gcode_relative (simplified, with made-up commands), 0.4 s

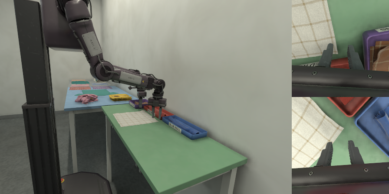R 530 -128 44, -1 0 -100, 74 -67 -1, 32. L 528 144 46, -1 0 -100, 27 96 0, 30. Base. Camera 79 -933 365, 41 89 -21, 91 -41 3

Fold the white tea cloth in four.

T1 G91 G1 X-11.1 Y2.5 Z13.6 A-0.1 B-0.5 C2.8 S35.9
T2 G91 G1 X-11.6 Y-3.0 Z13.2 A0.3 B-0.2 C11.1 S33.7
